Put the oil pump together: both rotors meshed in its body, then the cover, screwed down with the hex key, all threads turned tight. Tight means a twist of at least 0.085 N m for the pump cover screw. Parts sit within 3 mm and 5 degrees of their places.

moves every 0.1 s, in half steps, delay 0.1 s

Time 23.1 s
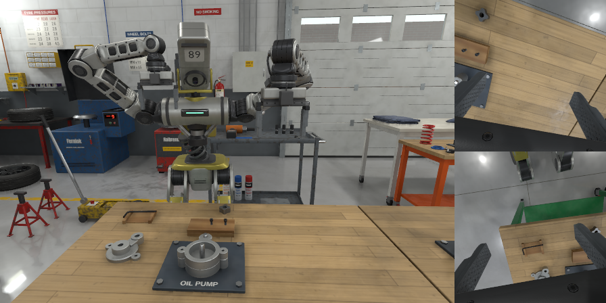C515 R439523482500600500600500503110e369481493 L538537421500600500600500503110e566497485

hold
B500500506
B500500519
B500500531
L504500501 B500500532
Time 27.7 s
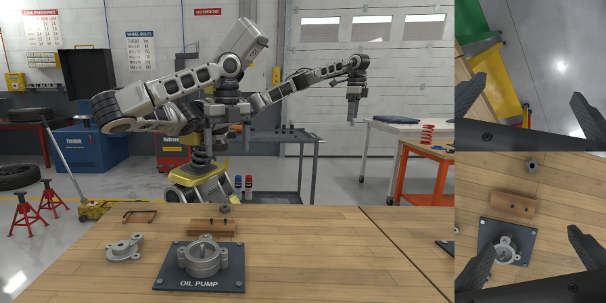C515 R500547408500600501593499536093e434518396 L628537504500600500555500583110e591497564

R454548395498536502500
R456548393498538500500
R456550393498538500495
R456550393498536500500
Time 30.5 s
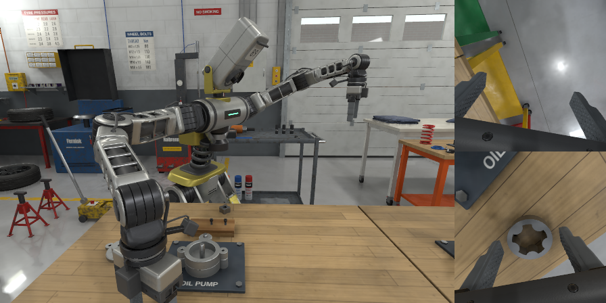C515 R469599334500600500583500445073e433529395 L628537504500600500555500583110e591497564

R500502500
hold
R500500500
R500500500500500500460
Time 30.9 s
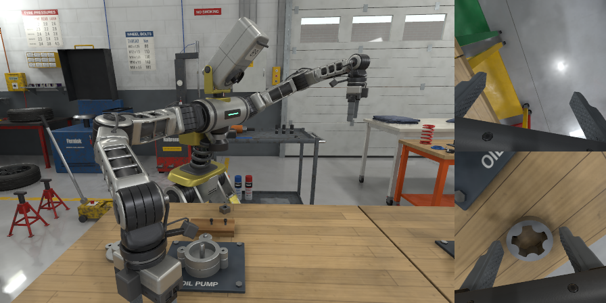C515 R469600334500600500583500445073e434529395 L628537504500600500555500583110e591497564

R500500500500500500460
R500500500500500500460
R500500500500500500490
R500500500500500500490
R500500500500500500490
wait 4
R500490500
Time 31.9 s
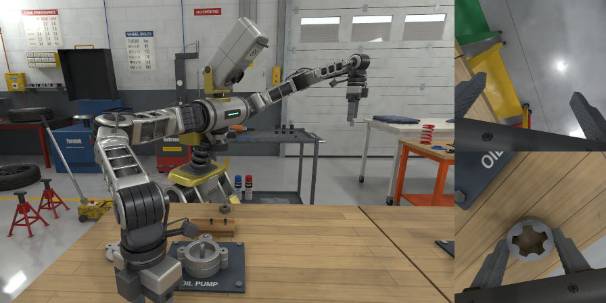C515 R469600334500600500583500445057e434529395 L628537504500600500555500583110e591497564

R500478500
R500460500
R500444500
R502430500
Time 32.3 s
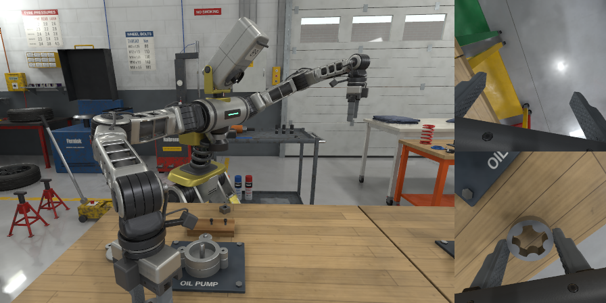C515 R469593334500600500583500445057e433529396 L628537504500600500555500583110e591497564

R502422502
R500426500
R500438500
R500458500
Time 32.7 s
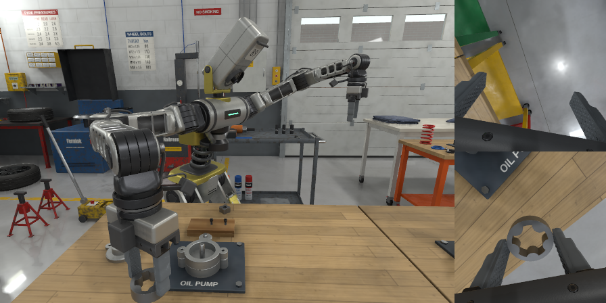C515 R469579334500600500583500445057e432527396 L628537504500600500555500583110e591497564

R502474500
R500488500
hold
R500498500
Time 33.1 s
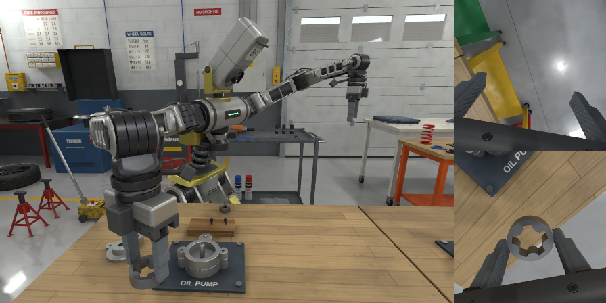C515 R469573334500600500583500445057e432526396 L628537504500600500555500583110e591497564

hold
B500500499
B500500492
B500500479
R498500500 L498500498 B500500465
R496500499 B500500452
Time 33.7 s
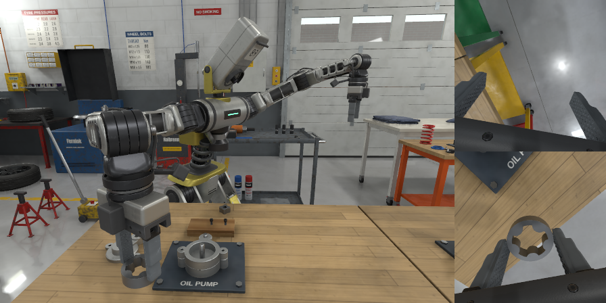C515 R464572335500600500582500442057e429526398 L628537500500600500557500582110e593497561

L498500498 B500500442
R498500502 B500500434
L500500498 B500500430
B500500429
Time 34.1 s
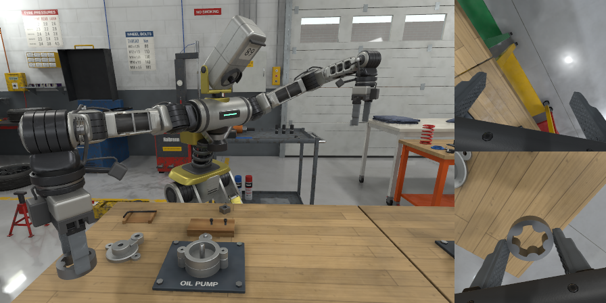C515 R432573341500600500571500429057e409526409 L622537475500600500571500571110e599497541

R500498500 B500500431
B500500436
B500500444
B500500455
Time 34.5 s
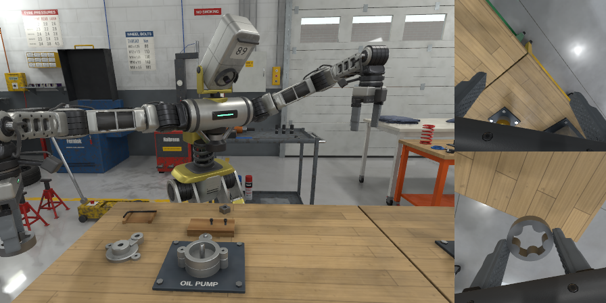C515 R396573356500600500554500416057e388526427 L610537446500600500584500554110e601497516

R502498498 L502500502 B500500468
B500500482
R504498499 L502500502
L502500502
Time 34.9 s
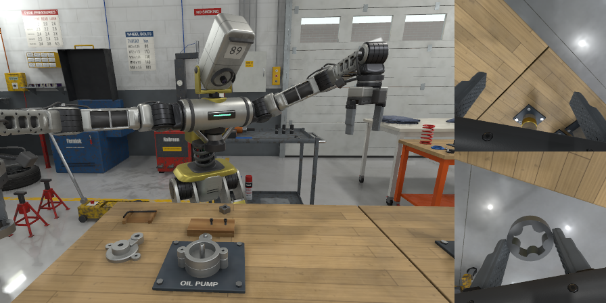C515 R380573366500600500545500411057e379526438 L602537433500600500589500545110e600497504

hold
hold
hold
R512498500500496500500
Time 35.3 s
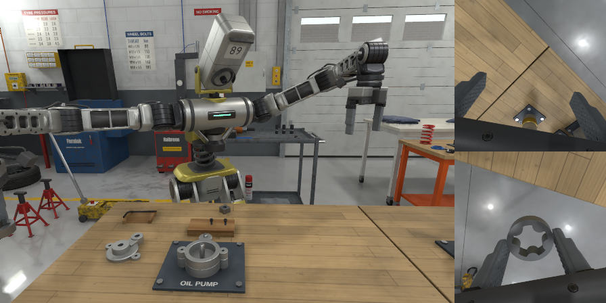C515 R380573366500600500545500411057e379526437 L602537434500600500589500545110e601497504

R528498502500490500500
R552498501500480500500
R572500502500470500500
R592500503500462500500
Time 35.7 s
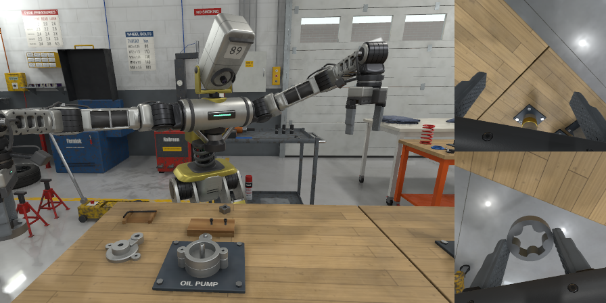C515 R389573366500600500555500416057e379526437 L602537434500600500589500545110e601497504

R606498505500458500500
R613498504500456498500
R615498504500456498500
R617498504500456500500
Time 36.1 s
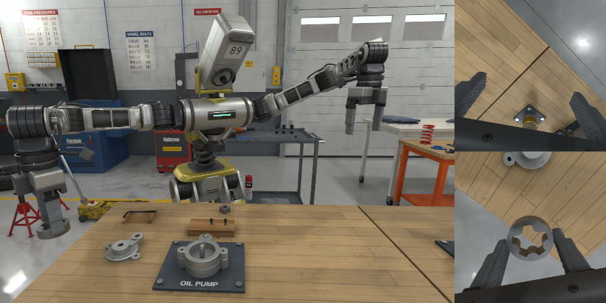C515 R412573367500600500579500438057e382525434 L602537434500600500589500545110e601497504

R615498504500456500500e537478463
R615498504500456498500
R615498502500456500500
R615500504500454500500
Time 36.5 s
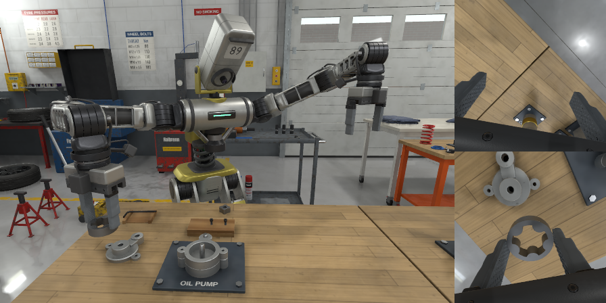C515 R438573368500600500595500468057e390521425 L602537434500600500589500545110e601497504

R615500504500454498500
R615504504500456498500
R613510504498456500500
R607518503498456500500
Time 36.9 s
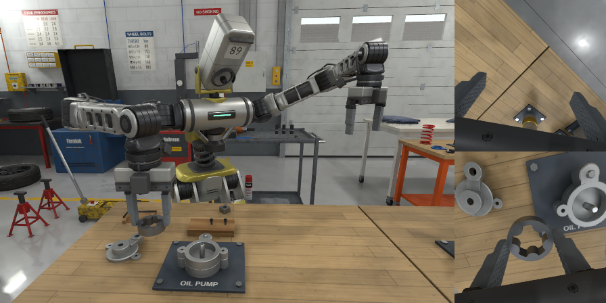C515 R463574370500600500600500503057e405519416 L602537434500600500589500545110e601497504

R598524504500460500500
R581526501500468500500e564502479
R556524502500478500500e546502486
R530518500500488498500
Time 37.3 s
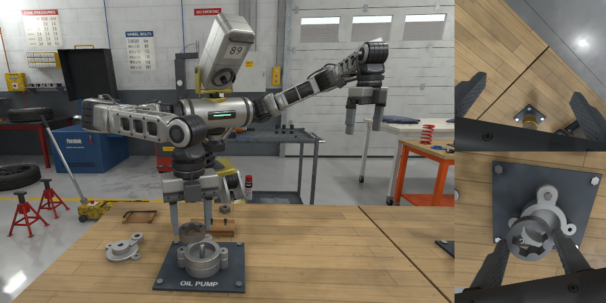C515 R483579371500600500595500530057e421520409 L602537434500600500589500545110e601497504

R514512500500494498500
hold
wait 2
R500500500
R500504500
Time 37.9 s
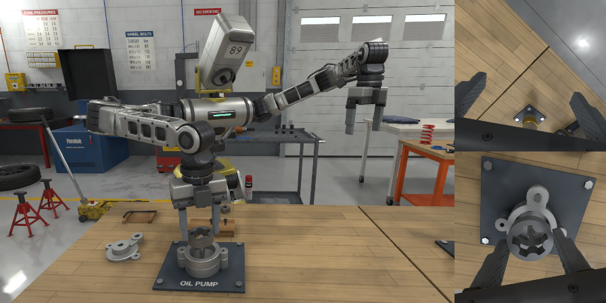C515 R486581371500600500594499534057e424521408 L602537434500600500589500545110e601497504

R502506500498502502500
R502508498
R502510498
R500510500
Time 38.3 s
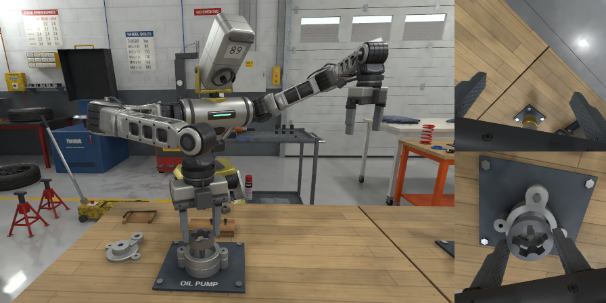C515 R487583371500600499594500533057e425521408 L602537434500600500589500545110e601497504

R500508500
R500508500
R502510500
R502510500
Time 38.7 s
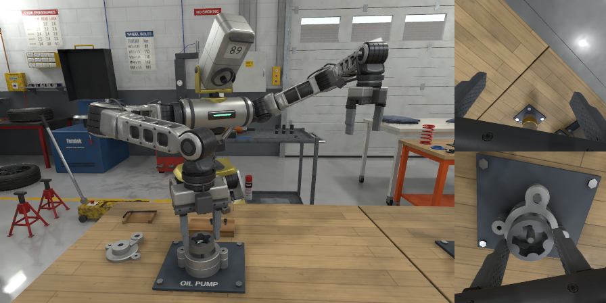C515 R486585371500600499594500533057e425522408 L602537434500600500589500545110e601497504

R500508500
R500508500
R500510500
R500510500
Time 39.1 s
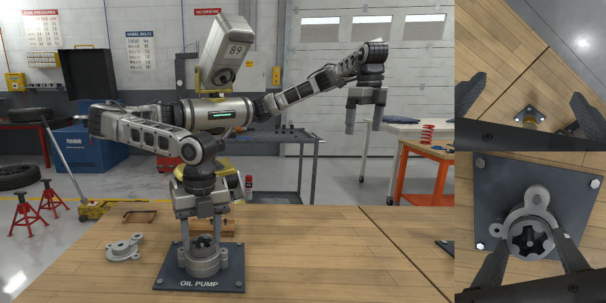C515 R487587371500600499594500533057e425523408 L602537434500600500589500545110e601497504

R500508500
R500508500
hold
hold
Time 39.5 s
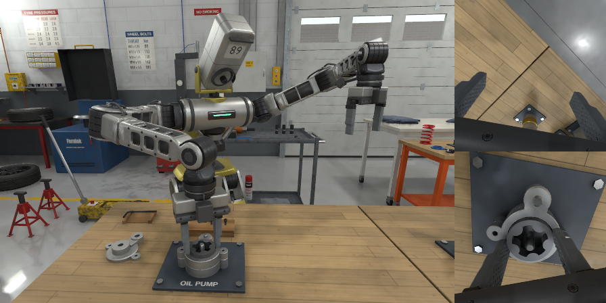C515 R487590371500600499594500533057e426524408 L602537434500600500589500545110e601497504

hold
R500500500500500500510
R500500500500500500508
hold
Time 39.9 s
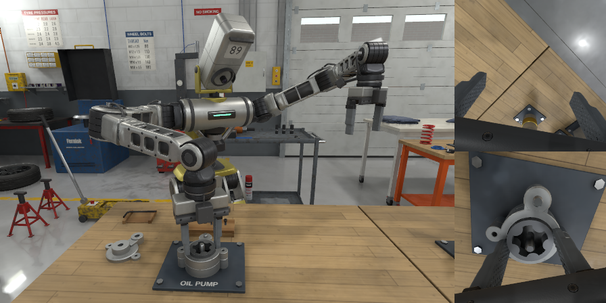C515 R487590370500600499594500533066e426524408 L602537434500600500589500545110e601497504

hold
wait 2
R500496500
R500490500
R500478500
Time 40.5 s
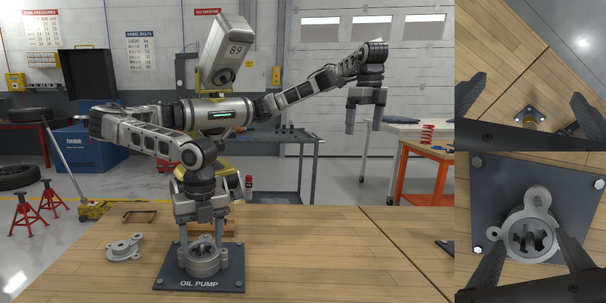C515 R487590371500600499594500533065e426524408 L602537434500600500589500545110e601497504

R499470504
R502470514500498500500
R506476531500496500497
R510488558500492500500
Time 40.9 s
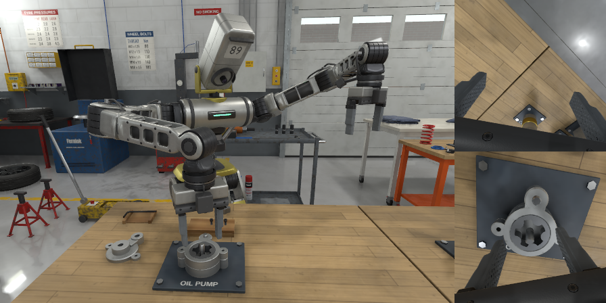C515 R487584372500600499594500534065e425522408 L602537434500600500589500545110e601497504

R514500585502488500496
R520510604502484500500e483492506
R520514614500482500500
R522512620500482500500
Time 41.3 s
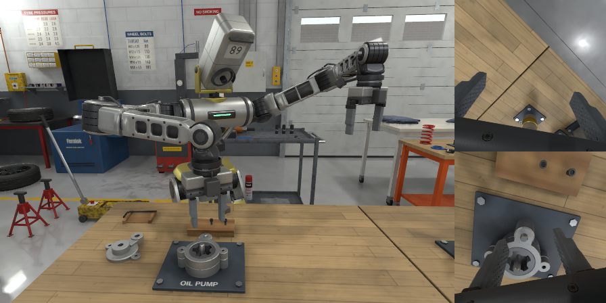C515 R490583389500600499591500542058e421520409 L602537434500600500589500545110e601497504

R524510620502482500496
R524512620502480500500
R522516616502480500500e536500491
R520522606502484500500e544502490
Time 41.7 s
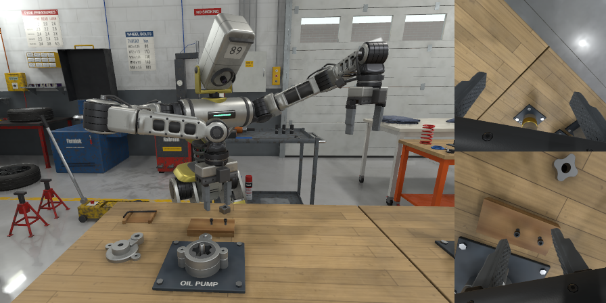C515 R494586416500600499584501555054e423520409 L602537434500600500589500545110e601497504

R516526589500486500500e547502492
R512522562502490500500
R507514537502494500500
R503508519
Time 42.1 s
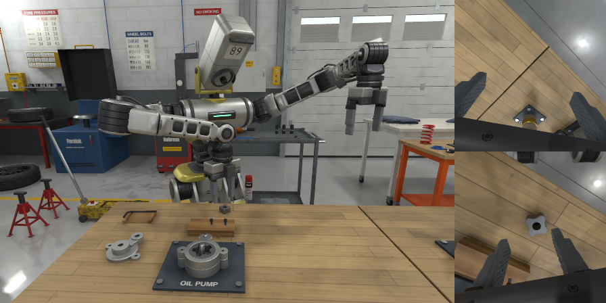C515 R497591434500600499578501563054e433521407 L602537434500600500589500545110e600498504

hold
hold
hold
R502504498500500500496
R503510496500502500491
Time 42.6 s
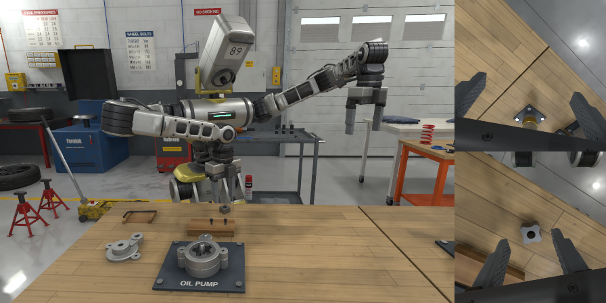C515 R498592438500600500577500564054e434521407 L602537434500600500589500545110e600497504

R503520494
R503524494500502498500
R503524496
R500522498
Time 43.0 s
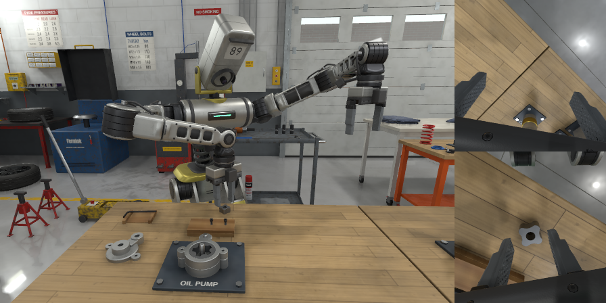C515 R498595437500600500577500563045e435523407 L602537434500600500589500545110e600497504

R500516500
R500510500
R500506500
hold
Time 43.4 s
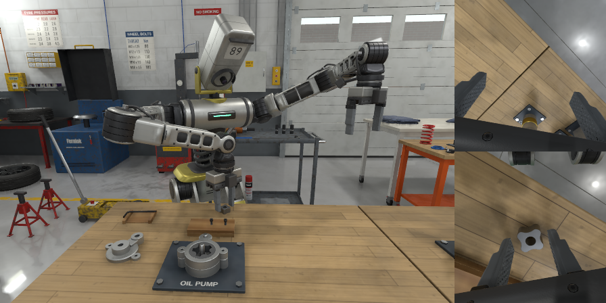C515 R498599436500600500578500563045e435526406 L602537434500600500589500545110e600497504

hold
hold
R500500500500500500460
R500500500500500500460
R500500500500500500460
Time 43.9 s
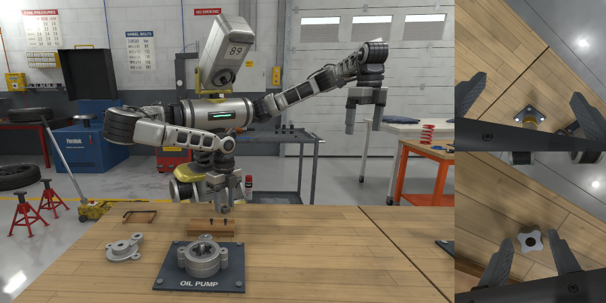C515 R498600436500600500578500563040e435526406 L602537434500600500589500545110e600497504

hold
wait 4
R500494500
R500490500
R500482500
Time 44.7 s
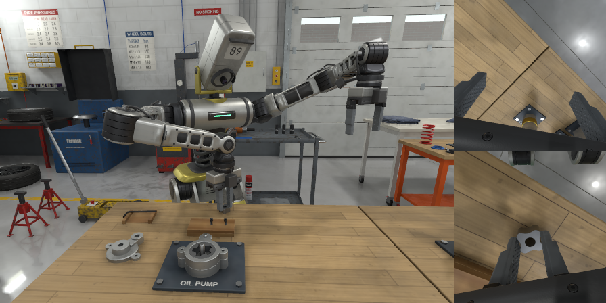C515 R498599436500600500578500563028e435526406 L602537434500600500589500545110e600497504

R500474500
R499464494500502500500
R498456484500504500500
R495448467500506500500
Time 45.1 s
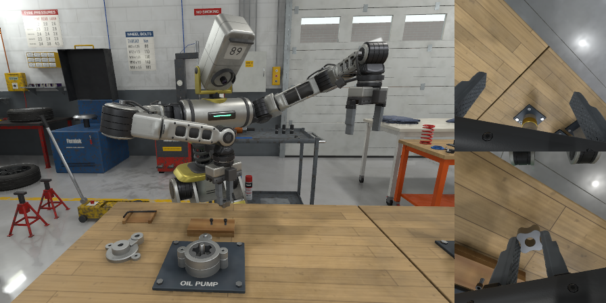C515 R498593435500600500578500562028e434523407 L602537434500600500589500545110e600497504

R491442450500508500500
R486446429500512502500
R484456413500514502500e462482509
R482470401500514500500e464488509
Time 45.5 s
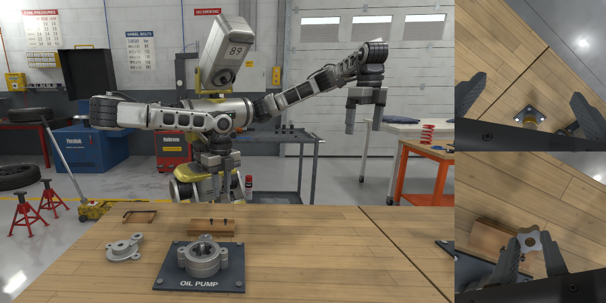C515 R496581422500600500583500556028e427518408 L602537434500600500589500545110e600497504

R478486394500516500500
R479496390498516500500
R479498388498514500500
R479498388498514500500
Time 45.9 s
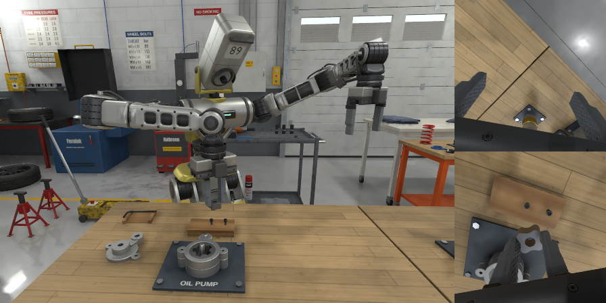C515 R492578399500600500589500546028e421517410 L602537434500600500589500545110e601497504

R479498392500514500500
R481500404500514502500
R485504419498512502500
R492512444498506500500
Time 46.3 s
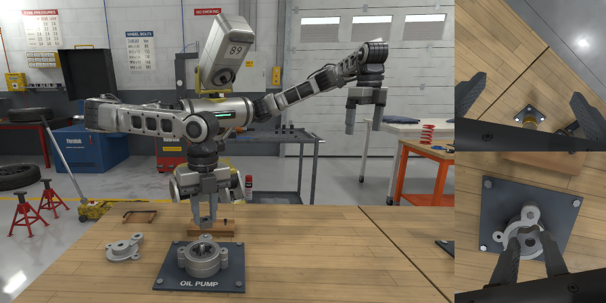C515 R488578378500600501593500537028e423519409 L602537434500600500589500545110e601497504

R495516467498504500500
R498516486
R501512496
R502506500
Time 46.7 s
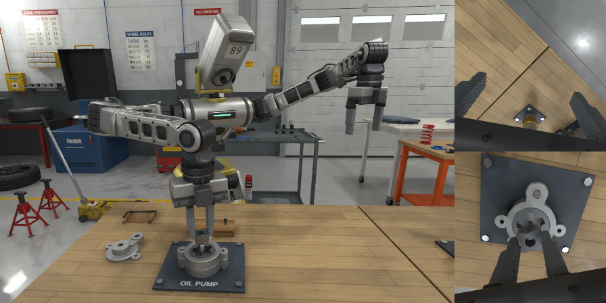C515 R487581370500600500594500534028e425521408 L602537434500600500589500545110e601497504

hold
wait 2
R500502500
R500506500500502500500
R500510500
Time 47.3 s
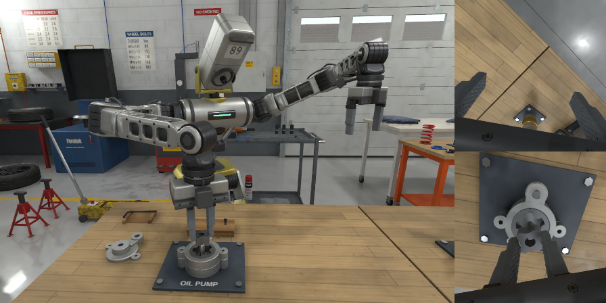C515 R487582370500600500594500534028e426522408 L602537434500600500589500545110e601497504

R500510500e502494500
R500510500e504496499
R500508500
R500510500
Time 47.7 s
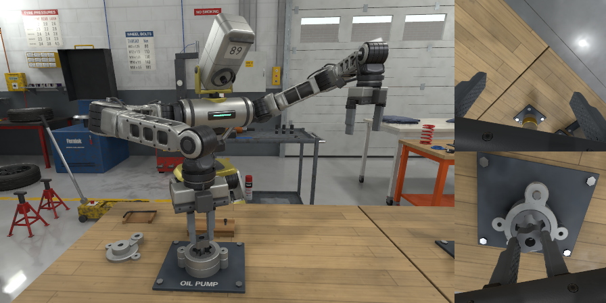C515 R487584370500600500594500533028e426521408 L602537434500600500589500545110e601497504

R500510500
R500510500
R500510500
R500510500
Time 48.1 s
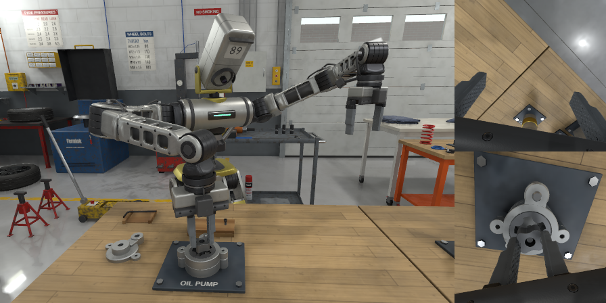C515 R487586370500600500594500533028e426523408 L602537434500600500589500545110e601497504

R500510500
R500510500
R500510500
R500508500
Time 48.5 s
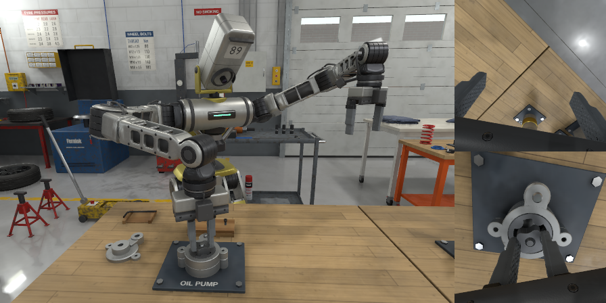C515 R487589370500600500594500533028e426524408 L602537434500600500589500545110e601497504

R500506500
hold
hold
R500500500
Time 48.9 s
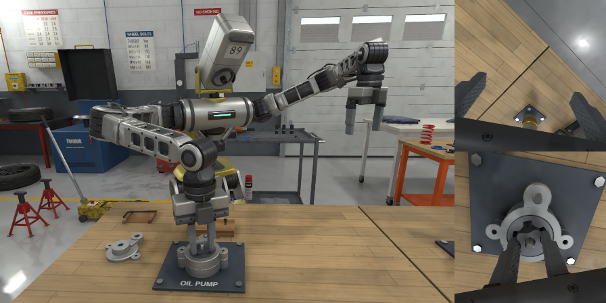C515 R487590370500600500594500533028e426524408 L602537434500600500589500545110e601497504

hold
R500500500500500500510
R500500500500500500509
hold
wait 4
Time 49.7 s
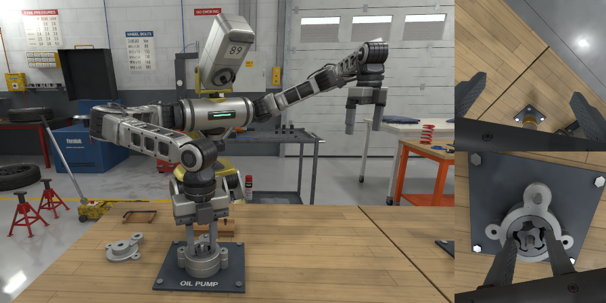C515 R487590370500600500594500533037e426524408 L602537434500600500589500545110e601497504

hold
R500494500
R500486500
R500476500
R498468502500500500503
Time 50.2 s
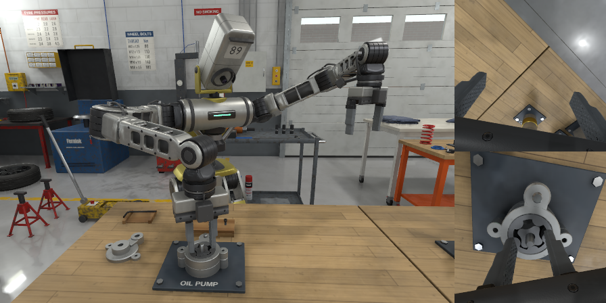C515 R487588370500600500594500533037e426524408 L602537434500600500589500545110e601497504

R485468504500506500500
R468472510500514500513
R443484516500524500500
R418498525502534500511
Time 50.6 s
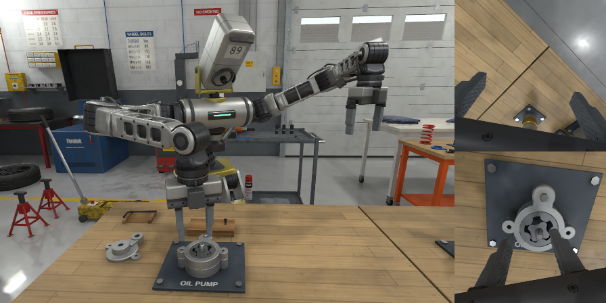C515 R482581371500600499597500526050e422521409 L602537434500600500589500545110e601497504

R397508530502544500500
R388510533500548500508
R384512534500550500500
R386514533500548500503
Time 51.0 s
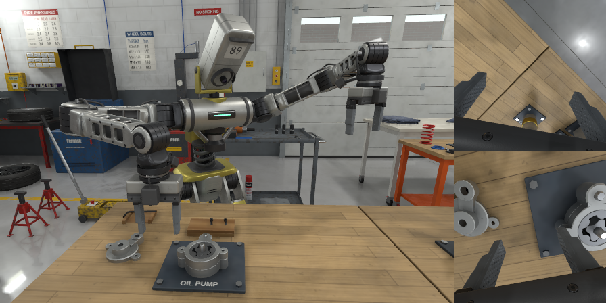C515 R459583377500600500600500492069e402522417 L602537434500600500589500545110e601497504

R399518530500544500500
R414522526502538500500
R439522518502528500500
R464516511502518500500
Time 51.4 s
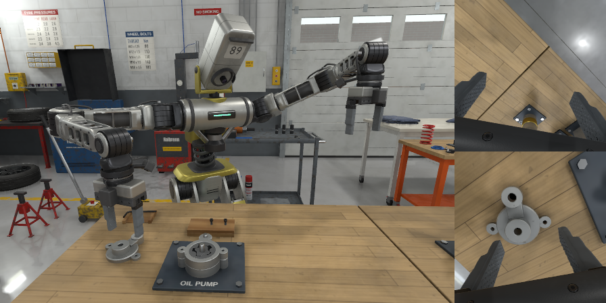C515 R438587383500600500592500461072e385527430 L602537434500600500589500545110e601497504

R483508506
R496502501500502502500
hold
hold
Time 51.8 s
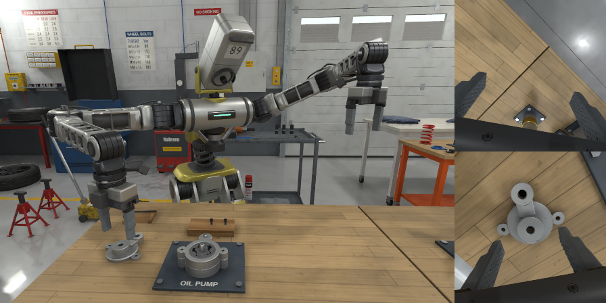C515 R434589384500600500590500456072e382528434 L602537434500600500589500545110e601497504

R500508498500500500496
R500518500500500500489
R500528500
R500532500
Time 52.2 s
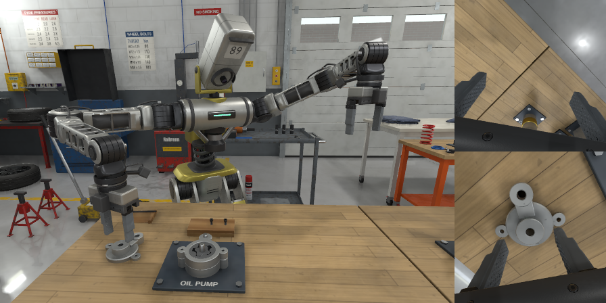C515 R435591384500600500590500456061e382528433 L602537434500600500589500545110e601497504

R500534500500502500500
R500530500
R500522500
R500512500
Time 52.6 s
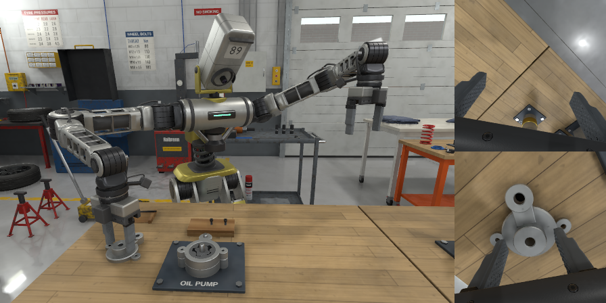C515 R435598384500600500589500455061e383529433 L602537434500600500589500545110e601497504

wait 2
R500500500
hold
R500500500500500500460
R500500500500500500460
